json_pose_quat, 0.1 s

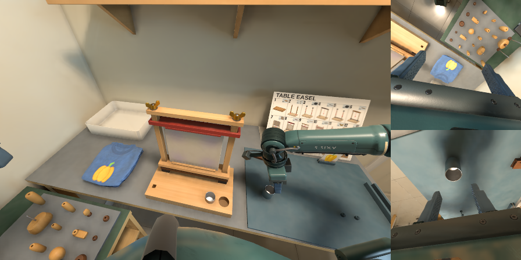R 339 -350 112, -13 -32 -94, 93 -38 0, 58. L 291 300 440, 0 0 -100, 0 100 0, 110. Base. Camera 112 -14 609, 74 -13 -66, -17 -99 0
{"right": {"position": [0.339, -0.350, 0.112], "rotation": [0.098, 0.817, 0.550, -0.145], "gripper": 0.058}, "left": {"position": [0.291, 0.300, 0.440], "rotation": [0.000, -0.001, 1.000, 0.000], "gripper": 0.110}, "base": [0.000, 0.000, 0.000]}

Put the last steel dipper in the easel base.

{"right": {"position": [0.339, -0.350, 0.106], "rotation": [0.099, 0.817, 0.550, -0.144]}, "left": {"position": [0.290, 0.300, 0.440]}}
